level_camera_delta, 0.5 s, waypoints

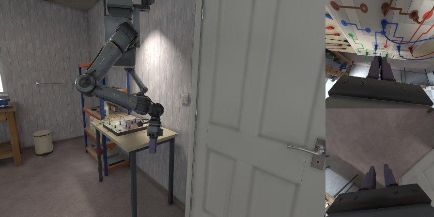R -45 379 769, -5 95 -32, 19 32 93, 25. L -346 389 1679, -51 80 -32, 54 0 -84, 11. Base. Camera 1355, 0 20 98, 100 -2 0

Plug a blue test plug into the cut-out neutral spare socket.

R500500500 L501574503498497503489 B500500500
